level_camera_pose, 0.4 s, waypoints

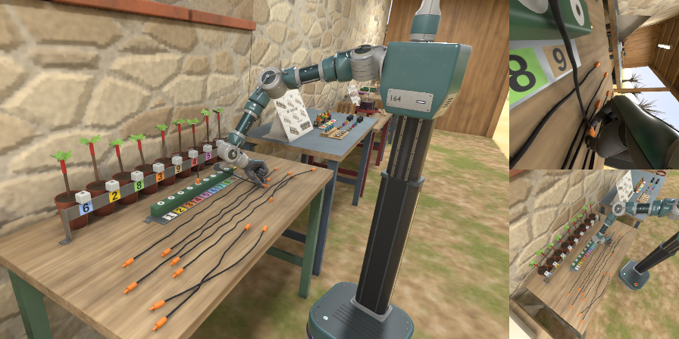R 65 545 1209, 60 77 -22, 37 -3 93, 8, tips 13 30 124, 15 63 125, 7 43 74, -10 40 66, -21 39 60. Base. Camera 558, 2 37 93, 100 -6 0
R516636552560577478537497593008t500500500i500500500m500500500r500500500l500500500 B500500500

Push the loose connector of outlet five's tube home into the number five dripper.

R516635552561577479537497593000t502507500i501494500 B499500500
